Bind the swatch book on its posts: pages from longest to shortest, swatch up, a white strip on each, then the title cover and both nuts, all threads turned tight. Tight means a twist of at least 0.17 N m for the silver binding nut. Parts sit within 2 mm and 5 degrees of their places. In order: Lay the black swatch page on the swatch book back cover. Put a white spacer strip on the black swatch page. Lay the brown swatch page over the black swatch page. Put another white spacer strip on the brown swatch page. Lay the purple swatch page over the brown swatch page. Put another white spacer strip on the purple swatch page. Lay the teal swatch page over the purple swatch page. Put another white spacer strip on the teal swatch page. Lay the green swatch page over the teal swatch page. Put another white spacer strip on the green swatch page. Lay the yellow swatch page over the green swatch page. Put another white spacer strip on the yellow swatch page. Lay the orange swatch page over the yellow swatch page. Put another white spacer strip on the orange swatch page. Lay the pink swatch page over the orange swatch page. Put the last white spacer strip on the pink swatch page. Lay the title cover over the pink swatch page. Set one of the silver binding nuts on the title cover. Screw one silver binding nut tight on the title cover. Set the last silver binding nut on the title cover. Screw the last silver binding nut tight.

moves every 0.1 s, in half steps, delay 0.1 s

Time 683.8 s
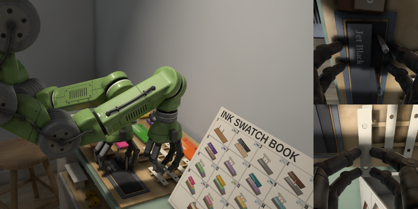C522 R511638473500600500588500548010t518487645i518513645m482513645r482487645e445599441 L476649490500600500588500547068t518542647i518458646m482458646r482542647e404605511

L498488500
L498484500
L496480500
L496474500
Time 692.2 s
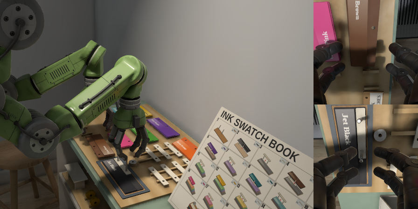C522 R489634488500600500587500549024t518479646i518520646m482520647r482480647e436596441 L453638530503600494409500459068t518542647i518458646m482458646r482542647e382605519

R596502508 L522508459
R598512508 L526510451
R596518506 L524510453
R594520506 L520506459
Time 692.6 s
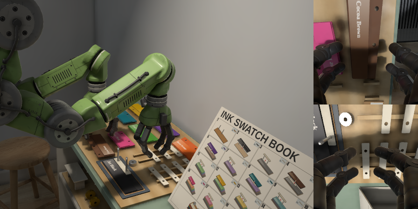C522 R509635489499600500587501549025t518479646i518521646m482520647r482480647e451595448 L458641522502600495409500459068t518542647i518458646m482458646r482542647e386607519

R594522508 L515504469
R594522508 L511504478
R584520507 L504502488
R570516505 L500500494
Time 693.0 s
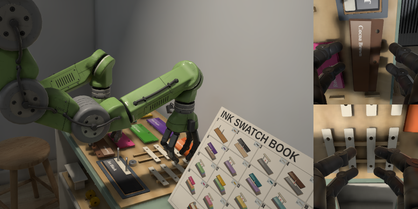C522 R529640490499600499587501549025t518479646i518521646m482520647r482480647e466593454 L462642516502600494409500459068t518542647i518458646m482458646r482542647e389608519

R548512504
R530506503
R514504503
R504502500
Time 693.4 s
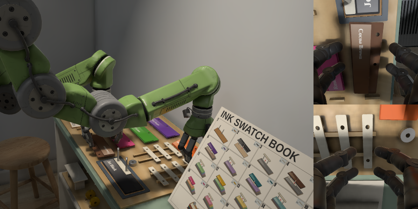C522 R539642491499600500587501549025t518479646i518521646m482520647r482480647e471591456 L462642515502600494409500459068t518542647i518458646m482458646r482542647e389608519

hold
hold
R498498500
hold
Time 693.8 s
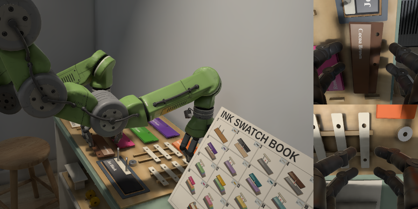C522 R539642491500600500587500549025t518479646i518521646m482520647r482480647e471591456 L462642515502600494409500459068t518542647i518458646m482458646r482542647e389608519

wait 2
R498498502
hold
R498498500
hold
L498500500
R498506500 L498508502
